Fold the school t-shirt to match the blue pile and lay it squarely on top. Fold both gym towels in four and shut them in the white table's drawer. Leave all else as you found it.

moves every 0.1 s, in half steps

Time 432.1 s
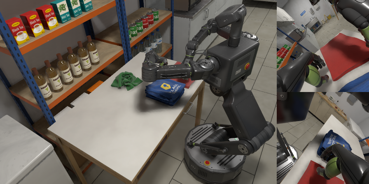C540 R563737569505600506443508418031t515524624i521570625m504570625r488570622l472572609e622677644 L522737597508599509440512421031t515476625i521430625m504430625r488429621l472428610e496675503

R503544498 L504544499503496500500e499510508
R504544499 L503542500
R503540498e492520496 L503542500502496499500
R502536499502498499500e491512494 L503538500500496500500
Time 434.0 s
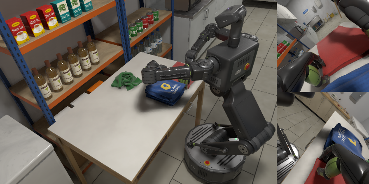C540 R563753568505600507444509418031t515524624i521570625m504570625r488570622l472572609e620685643 L523754598508599512444514418031t515476625i521430625m504430625r488429621l472428610e496681505

R503502500 L504502499
R503506500 L503506500
R503506500 L503506500
R502506499 L502506499
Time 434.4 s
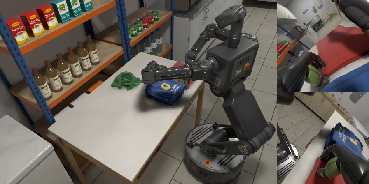C540 R563754568505600507444509418031t515524624i521570625m504570625r488570622l472572609e620686643 L523755598508599512444514418031t515476625i521430625m504430625r488429621l472428610e495681505

R502506499 L502506499
R503506498 L502506499
R504506499 L502504499
R503506500t500501500 L502504499
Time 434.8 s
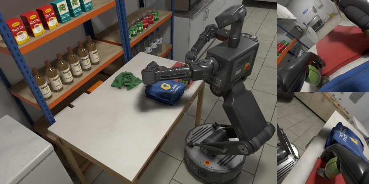C540 R563755568505600507444508418031t515523624i521570625m504569625r488570622l472572609e620687643 L523756598508599512444514419031t515476624i521430625m504429626r488429621l472428610e495682506

R503506500m500501501 L502504499
L502506499
hold
Rt500502500m500502502 Lt500501500m500502499
hold
Rm500503502
Rt500503500
Li500499500
R504506502502500499500t500507500i500495500m500496501r500495500l500495500 L503506500t500496500i500505500m500505500r500505500l500505500
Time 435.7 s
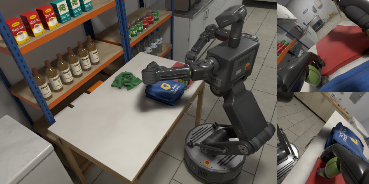C540 R563755568504600507444508418031t515523625i521570625m504568625r488570622l472572609e620687643 L523756598508599512444514418031t515476624i521431625m504430625r488429621l472428610e495682506

R505506504 L504506502502500499500m500504500
R508506507503500498500t500507500i500495500m500495500r500495500l500495500 L505506504503500498500i500505500m500504500l500505500
R509506508t501507499i500494500m500495500r500495500l500495500 L505506504503500498500t500496500i500506500m500504500r500505500l500506500
R508506507503500498500t501506499m500495500r500495500l500495500 L505506504503500498500t500496500m500504500l500506500
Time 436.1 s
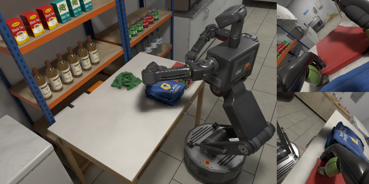C540 R564755569505600508444510418021t514528625i521565626m504564625r488564622l472566609e620687643 L523756598509599514444516419024t515474624i521436626m504434625r488435621l472434610e495683506

R508506507t501506499i500494499r500495500l500495500 L506506505503500498500i500506500m500504500r500505500l500506500
R508506507t501501499i500493499m500495500r500495500l500495500 L506506505503500498500t500495500i500507499m500505500r500505500l500506500
R509506508503500498500t501501500m499500500r500495500l500495500 L506508505503500498500t500494500i500507500r500505500l500506500
R509506508i500494500m500501500r500494500l500494500 L506508505503500498500i500507499m500504500r500505500l500506500
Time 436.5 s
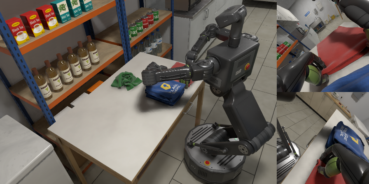C540 R564755570506599510444512418017t514528624i521560626m504560625r488558622l472560609e620686643 L524756600510598516444519419018t515473625i521440626m504439625r488441621l472442610e495684506

R509506508t501501500i500494500r500494500l500494500 L508508504505500496500t500492499i500508499m500505500r500505500l501506500
R507506510502502496500i500493499r500494500l500494500 L506508505t500496499i500504499r500505500l501506500
Rt501504499i500496498r500498499l500498500 L506508505503500498500m500505500r500505500l500506499
Rt502517496i499491496m500496499l500501500 L506506505m500505500r500505500
